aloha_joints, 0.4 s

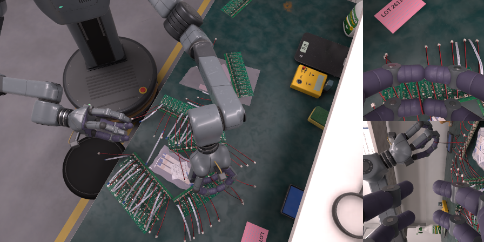R joints 30 41 -39 120 75 -22 161, 687 51 178, 50 87 0, 0 0 -100, 24, tips 22 -22 176, 22 21 176, -22 21 176, -22 -21 176. L joints 79 21 -40 38 -138 78 -83, 941 263 128, 50 2 -87, 3 -100 0, 0, tips 22 8 156, 22 -8 155, -22 -9 155, -22 8 155. Torso joints 439. Camera 1043 115 1006, -36 13 -92, 32 95 1
[1.377, 0.371, -0.702, 0.670, -2.405, 1.355, -1.451, 0.00, 0.022, 0.008, 0.156, 0.022, -0.008, 0.155, -0.022, -0.009, 0.155, -0.022, 0.008, 0.155, 0.529, 0.714, -0.686, 2.093, 1.301, -0.388, 2.805, 0.16, 0.022, -0.022, 0.176, 0.022, 0.021, 0.176, -0.022, 0.021, 0.176, -0.022, -0.021, 0.176, 0.439]

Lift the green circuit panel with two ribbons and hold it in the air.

[1.377, 0.371, -0.702, 0.671, -2.405, 1.354, -1.451, 0.00, 0.022, 0.007, 0.155, 0.022, -0.006, 0.155, -0.022, -0.008, 0.155, -0.022, 0.008, 0.154, 0.529, 0.714, -0.686, 2.093, 1.301, -0.388, 2.805, 0.16, 0.022, -0.022, 0.176, 0.022, 0.022, 0.176, -0.022, 0.022, 0.176, -0.022, -0.022, 0.176, 0.439]
